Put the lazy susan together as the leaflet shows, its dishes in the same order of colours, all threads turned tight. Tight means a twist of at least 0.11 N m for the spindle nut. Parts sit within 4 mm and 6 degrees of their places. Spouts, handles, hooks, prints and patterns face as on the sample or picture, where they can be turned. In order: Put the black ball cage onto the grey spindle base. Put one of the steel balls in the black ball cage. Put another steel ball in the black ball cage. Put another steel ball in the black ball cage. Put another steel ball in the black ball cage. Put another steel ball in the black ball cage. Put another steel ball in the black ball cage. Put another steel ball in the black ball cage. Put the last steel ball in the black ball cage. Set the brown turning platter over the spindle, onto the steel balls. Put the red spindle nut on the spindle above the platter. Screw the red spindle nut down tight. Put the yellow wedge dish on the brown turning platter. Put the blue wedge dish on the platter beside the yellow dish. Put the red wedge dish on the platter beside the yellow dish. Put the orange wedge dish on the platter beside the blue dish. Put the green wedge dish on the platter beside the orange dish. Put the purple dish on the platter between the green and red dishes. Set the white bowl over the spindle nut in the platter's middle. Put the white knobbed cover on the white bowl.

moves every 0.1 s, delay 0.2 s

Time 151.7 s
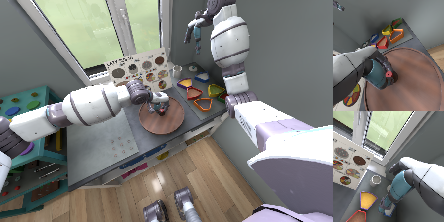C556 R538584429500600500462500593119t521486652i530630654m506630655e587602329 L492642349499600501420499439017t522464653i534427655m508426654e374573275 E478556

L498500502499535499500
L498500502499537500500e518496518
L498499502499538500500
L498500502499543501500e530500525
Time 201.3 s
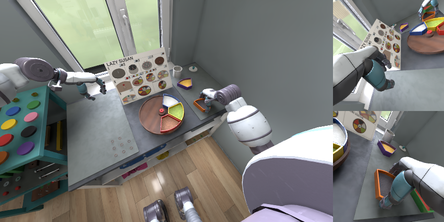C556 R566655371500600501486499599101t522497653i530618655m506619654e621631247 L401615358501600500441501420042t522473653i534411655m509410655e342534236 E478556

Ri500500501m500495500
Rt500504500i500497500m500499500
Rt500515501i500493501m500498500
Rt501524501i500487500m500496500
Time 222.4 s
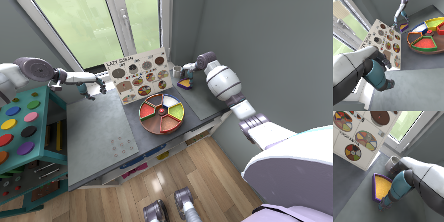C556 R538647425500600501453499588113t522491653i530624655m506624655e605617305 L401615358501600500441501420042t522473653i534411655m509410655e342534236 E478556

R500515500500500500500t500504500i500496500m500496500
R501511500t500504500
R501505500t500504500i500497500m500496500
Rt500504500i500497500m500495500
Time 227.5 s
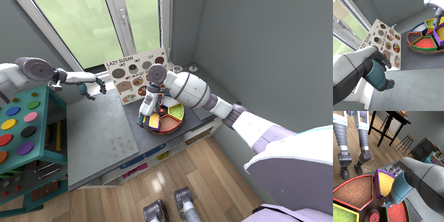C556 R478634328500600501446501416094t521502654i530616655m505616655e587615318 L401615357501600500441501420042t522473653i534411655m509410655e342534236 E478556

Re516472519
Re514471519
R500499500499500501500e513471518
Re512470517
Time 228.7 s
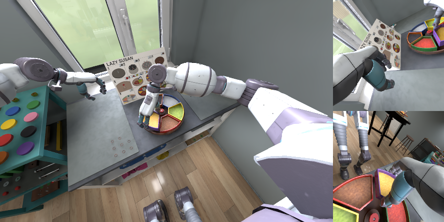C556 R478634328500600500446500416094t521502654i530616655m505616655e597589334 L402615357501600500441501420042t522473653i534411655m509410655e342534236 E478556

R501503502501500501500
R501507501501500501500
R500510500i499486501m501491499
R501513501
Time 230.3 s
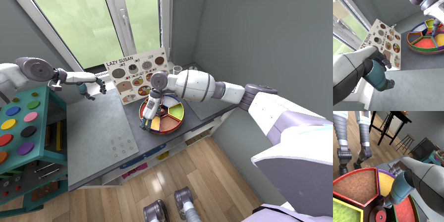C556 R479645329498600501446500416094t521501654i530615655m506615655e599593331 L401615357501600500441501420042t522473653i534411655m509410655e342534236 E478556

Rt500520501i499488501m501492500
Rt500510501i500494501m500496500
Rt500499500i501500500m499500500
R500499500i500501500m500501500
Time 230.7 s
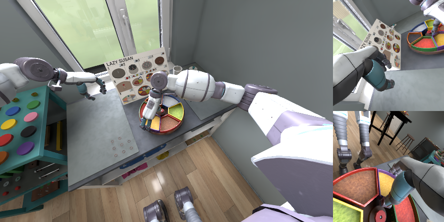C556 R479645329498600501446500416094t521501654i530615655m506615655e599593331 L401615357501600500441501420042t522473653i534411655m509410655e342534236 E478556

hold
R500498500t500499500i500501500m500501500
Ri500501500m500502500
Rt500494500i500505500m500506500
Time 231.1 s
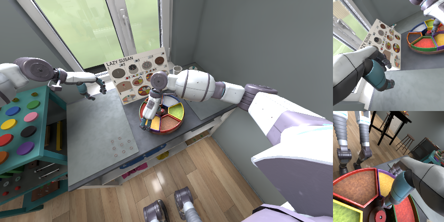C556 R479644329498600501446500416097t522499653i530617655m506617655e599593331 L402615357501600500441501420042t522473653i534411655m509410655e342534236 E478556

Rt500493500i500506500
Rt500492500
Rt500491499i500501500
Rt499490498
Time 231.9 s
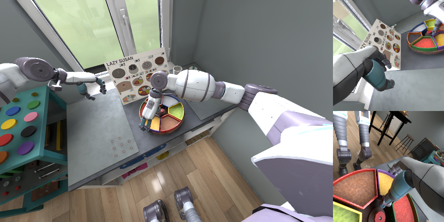C556 R478644329498600501446500416105t522498655i530623655m506623655e599593331 L402615357501600500441501420042t522473653i534411655m509410655e342534236 E478556

R501485501500504500500t500499500m500499500
R505486506500510500500t500505501i500496500m500495500
R511487512500517500500t501510501i500493500m500492500
R522488525500522500500t500512501i500491500m500495500e534484491
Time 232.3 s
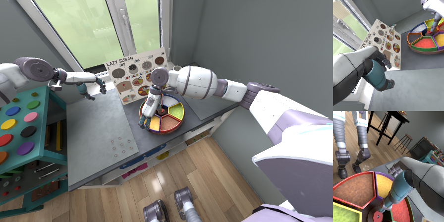C556 R479638330498600501443500418113t521489653i530623655m506622655e600591332 L402615357501600500441501420042t522473653i534411655m509410655e342534236 E478556

R531489535500523500500t500508499i500497499m500495500e539480488
R537491542500521500500t500504499i500497500m500496500e539480486
R538495543500518500500t500500499i500499500m500497500e535482486
R538497544500515500500t500501500i500498500m500499500e530483488
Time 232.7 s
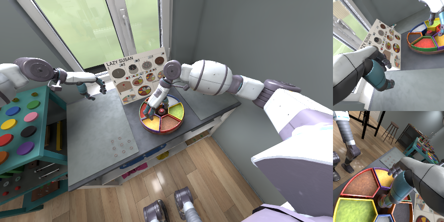C556 R489633341499600501421500439093t521502654i530614655m506615655e612585328 L401615358501600500441501420042t522473653i534411655m509410655e342534236 E478556

R537498545500514500500t500507501i500495500m500498500e525484489
R536498545500516500500t500501500i500501500m500499500
R536499546501518500500t500506500i500498500m500498500
R535500547501519500500t500497499i500502500m500501500
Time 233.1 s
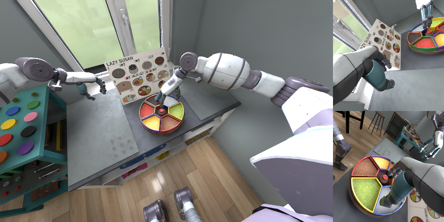C556 R504631360499600501409500459086t522505654i530611655m506612655e625578323 L402615357501600500441501420042t522473653i534411655m509410655e342534236 E478556

R532500548501520500500
R528499550500521499500
R525499552500521499500e504492500
R521499554501522500500e500494503
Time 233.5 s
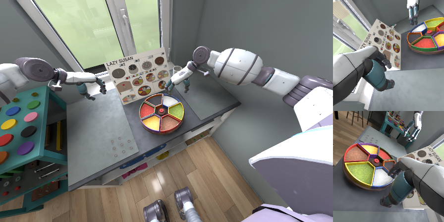C556 R518631380499600501401500486088t522504653i530612655m506613655e632574319 L401615358501600500441501420042t522473653i534411655m509410655e342534236 E478556

R517499555501523500500e495497506
R512500556501524500500
R507499557501524499500
R500499558501524499500
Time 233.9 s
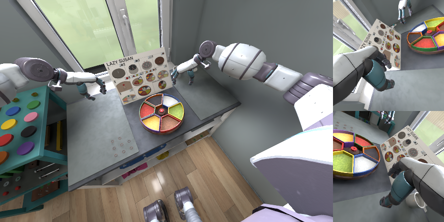C556 R526631402500600500402500518089t522503653i530613655m506613655e631572320 L401615358501600500441501420042t522473653i534411655m509410655e342534236 E478556

R495499558501524500500
R490500558502522500500e468504522
R487501557502519499500e463502525
R485503556502518499500e458503525
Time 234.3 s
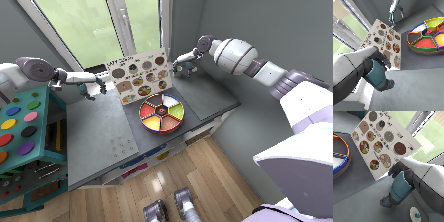C556 R527631426500600499414500550089t522503653i530613655m506613655e622574327 L401615358501600500441501419042t522473653i534411655m509410655e342534236 E478556

R485507554502519499500e457504523
R487510544502520499500e464503518
R490513531502519499500
R494511517502514500500
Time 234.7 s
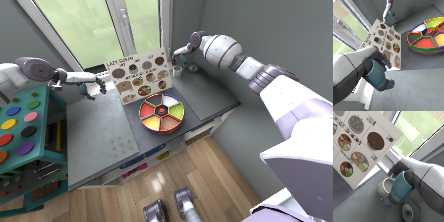C556 R522632449500600499430501572089t522503653i530613655m506613655e606575337 L401615357501600500441501420042t522473653i534411655m509410655e342534236 E478556

R497508507502509500500
R498505501
R498503499501502499500
hold
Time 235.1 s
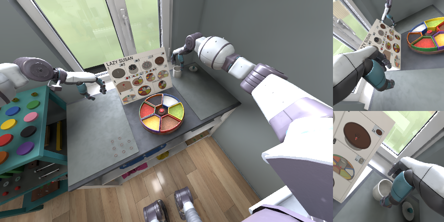C556 R520636456500600500445500583089t522503653i530613655m506613655e598576340 L402615357501600500441501420042t522473653i534411655m509410655e342534236 E478556

hold
hold
R500500500
hold
hold
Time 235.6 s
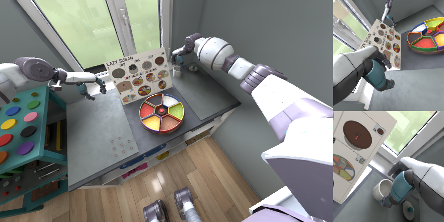C556 R520637456501600500446500584089t522503653i530613655m506613655e598577340 L401615357501600500441501420042t522473653i534411655m509410655e342534236 E478556

hold
R502505503500500501500
R504511505
R504519504
R502522502t500503500i500499500m500498500
R500520500t500506500i500496500m500495500
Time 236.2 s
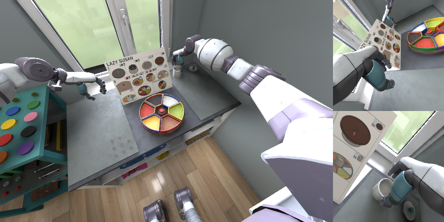C556 R521640457500600500445500584089t522503653i530613655m506613655e597578340 L401615357501600500441501420042t522473653i534411655m509410655e342534236 E478556

R499513500t500506500
R500506500500500500500t500506500i500496500m500495500
Rt500505500i500496500m500495500
Rt500505500i500496500m500495500
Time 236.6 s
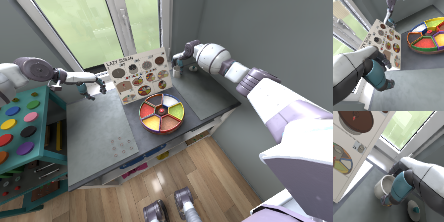C556 R521647457500600500445500584080t522509653i530609655m506609655e595581339 L402615357501600500441501420042t522473653i534411655m509410655e342534236 E478556

R500500500t499500500i500496500m500495500
Ri500496500m500499500
Rt500503500i500499500
Rt501512500i500496500m500498499
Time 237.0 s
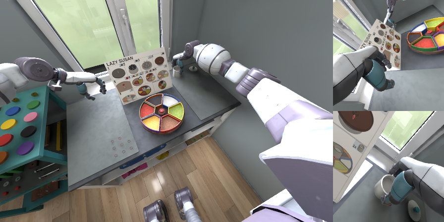C556 R521647457500600500446500584074t522511653i530605655m506604655e595581339 L401615357501600500441501420042t522473653i534411655m509410655e342534236 E478556

Rt501519499i500492500m500495499
Rt501520499i500490500m500494499
Ri499489499m500492499
Ri499488499
hold
R500499500
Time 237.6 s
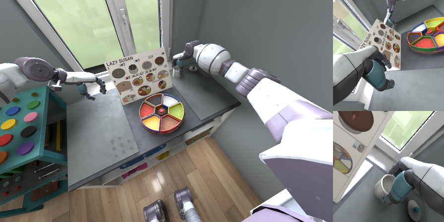C556 R521647457500600500446500584070t522513653i530604655m505604654e595581339 L401615357501600500441501420042t522473653i534411655m509410655e342534236 E478556

R500494499
R501486497
R503475487
R504468475e532488491
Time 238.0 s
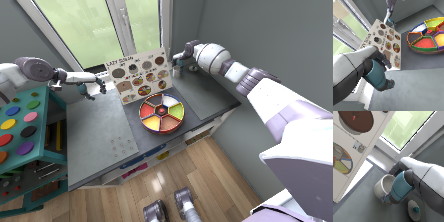C556 R521646457500600500446500584070t522513653i530604655m505604654e595580339 L402615357501600500441501420042t522473653i534411655m509410655e342534236 E478556

R507470461e542488484
R509476452e546489479
R509484446e545491476
R506488445e541491476
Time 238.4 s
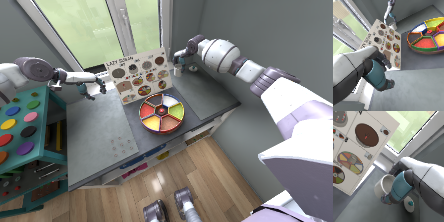C556 R523635445500600501446499584070t522513653i530604655m505604654e607577335 L401615357501600500441501420042t522473653i534411655m509410655e342534236 E478556

R500489444e536491478
R495489444e530491480
R490489444e524492483
R486487446e518493487
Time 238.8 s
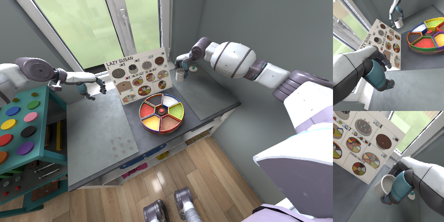C556 R525630422500600501446499584070t522513653i530604655m505604654e625573325 L401615357501600500441501420042t522473653i534411655m509410655e342534236 E478556

R482489447e513496490
R479489448e509497493
R476488449
R474489449
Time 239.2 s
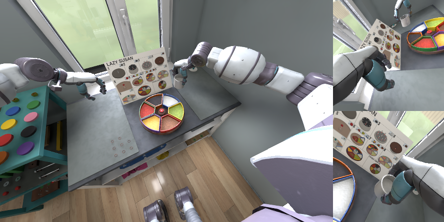C556 R519626400500600501446499584070t522513653i530604655m505604654e633571319 L401615357501600500441501420042t522473653i534411655m509410655e342534236 E478556

R472489451
R471489452
R470490452
R470492452e484512509
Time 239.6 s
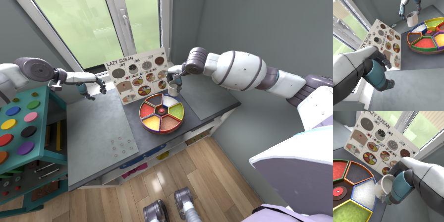C556 R509622379500600500446499584070t522513653i530604655m505604654e633572318 L401615357501600500441501420042t522473653i534411655m509410655e342534236 E478556

R470496452e481514510
R471500453500500500500e479518509
R476507460
R482512470
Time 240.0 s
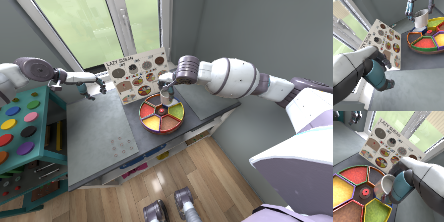C556 R497619359499600500446500584070t522513653i530604655m505604654e627577321 L401615357501600500441501420042t522473653i534411655m509410655e342534236 E478556

R490513483
R495511492499500500500
R499506499
R500502500t500519498m501493499
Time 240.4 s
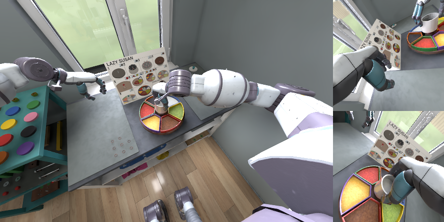C556 R490624348500600500446500584070t522513653i530604655m505604654e621585322 L402615357501600500441501420042t522473653i534411655m509410655e342534236 E478556

R500500500
hold
hold
hold
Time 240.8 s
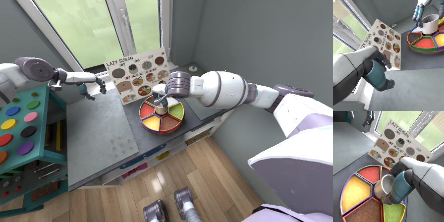C556 R490625348499600500446500584070t522513653i530604655m506604654e620586322 L402615357501600500441501420042t522473653i534411655m509410655e342534236 E478556

hold
R500501501500500499500
R499503501500500498500
R499506501
R500507500
R501507500
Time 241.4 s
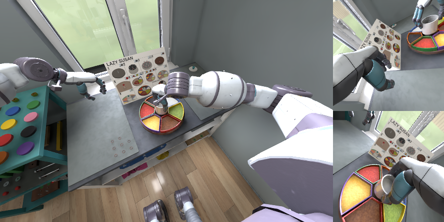C556 R490627348501600500446501584070t521513653i530604655m506604654e619586322 L401615357501600500441501419042t522473653i534411655m509410655e342534236 E478556

R500506500
R500507500
R500509499
R500510500
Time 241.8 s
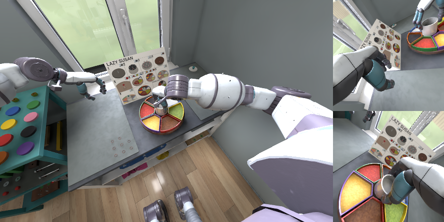C556 R490630348501600500446501584070t521513653i530604655m506604654e619587321 L401615357501600500441501420042t522473653i534411655m509410655e342534236 E478556

R500510500
R500510500e501501499
R500509499e501500499
R500506500
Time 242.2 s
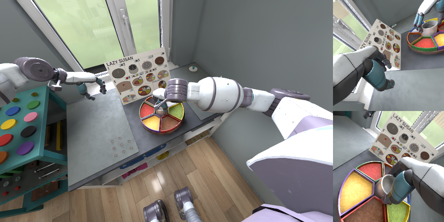C556 R490634348501600500446501584070t521513653i530604655m506604654e620589320 L402615357501600500441501420042t522473653i534411655m509410655e342534236 E478556

R500504500
R500502500
hold
hold
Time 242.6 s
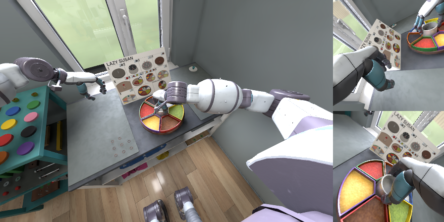C556 R490637348501600500446501584070t521513653i530604655m506604654e620590320 L401615358501600500441501420042t522473653i534411655m509410655e342534236 E478556

hold
R501503500t500514499i500492500m500495500
Rt500505500i500497500m500498500
R500502500t500499500i500501500m500501500
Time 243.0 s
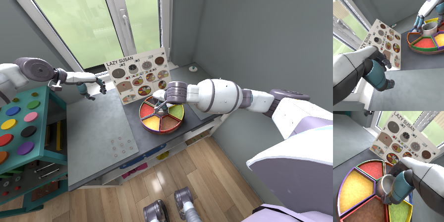C556 R490637348501600500446501584070t521513653i530604655m506604654e620590320 L401615357501600500441501420042t522473653i534411655m509410655e342534236 E478556

R500502500
Ri500501500m500501500
Rt500499500i500501500m500501500
Rt500497500i500503500m500503500
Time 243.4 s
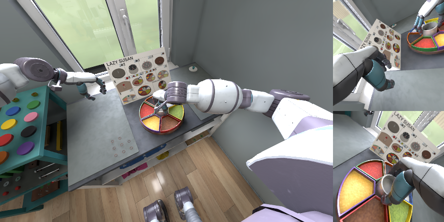C556 R490637348501600500446501584074t521511653i530605655m506605655e620590320 L402615357501600500441501420042t522473653i534411655m509410655e342534236 E478556

Rt500492500i500507500m500507500
Ri500507500m500507500
Rt500495500i500504500m500504500
hold
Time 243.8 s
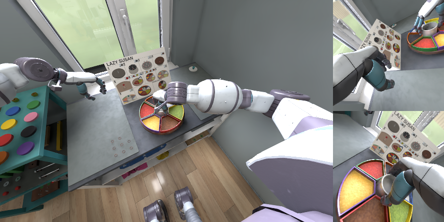C556 R490637348501600500446501584083t521506653i530610655m506610655e620590320 L401615357501600500441501420042t522473653i534411655m509410655e342534236 E478556

R500499500
hold
R500498500
hold
hold
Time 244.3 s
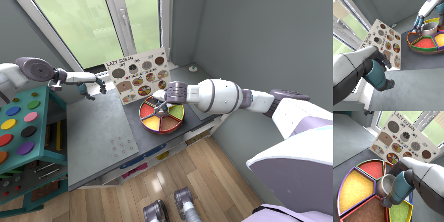C556 R490637348501600500446501584089t521503653i530613655m506612655e620590320 L401615357501600500441501420042t522473653i534411655m509410655e342534236 E478556

hold
R500493500
R500486500
R500479500
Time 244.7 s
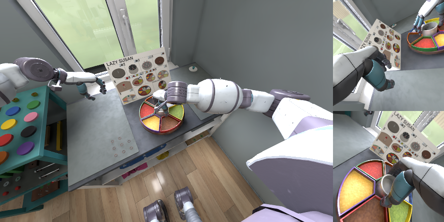C556 R490637348501600500446501584089t521503653i530613655m506612655e620590320 L401615357501600500441501420042t522473653i534411655m509410655e342534236 E478556

R500478500500501500500t500502500i500499500m500498500
R500483501500505500500t500505500i500495500m500495500
R502491504500511500500t500508500i500492500m500492500
R507495512500518500500t500511500i500489500m500490500e489505504
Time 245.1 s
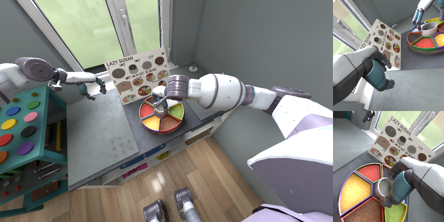C556 R490628349501600500447500585088t521504653i530612655m506611655e620587321 L401615357501600500441501420042t522473653i534411655m509410655e342534236 E478556

R512495522500524500500t500511500i500489500m500489500e489504505
R519496535500526500500t500510500i500489500m500488500e493501504
R525500545501524499500t500510500i500489500m500488500e498498502
R528502550501520499500t500509500i500489500m500489500e503495501
